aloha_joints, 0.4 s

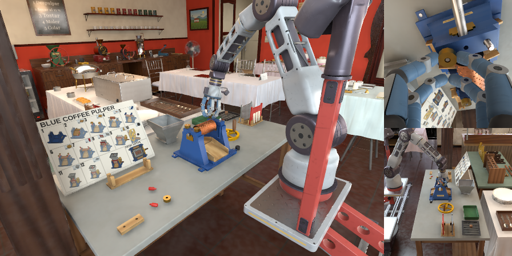R joints 18 25 106 19 52 167, 814 -97 181, 6 25 -97, -96 28 1, 21, tips 18 -19 147, 18 18 146, -18 8 143, -18 -8 143. Torso joints 369. Base. Camera 107 699 550, 67 -64 -38, -70 -71 -3
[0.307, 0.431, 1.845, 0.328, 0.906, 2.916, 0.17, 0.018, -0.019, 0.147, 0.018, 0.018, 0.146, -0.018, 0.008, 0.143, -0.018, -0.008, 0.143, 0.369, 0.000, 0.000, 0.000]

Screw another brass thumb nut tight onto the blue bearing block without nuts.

[0.303, 0.451, 1.802, 0.292, 0.991, 2.684, 0.19, 0.018, -0.020, 0.147, 0.018, 0.019, 0.146, -0.018, 0.009, 0.143, -0.018, -0.009, 0.143, 0.369, 0.000, 0.000, 0.000]
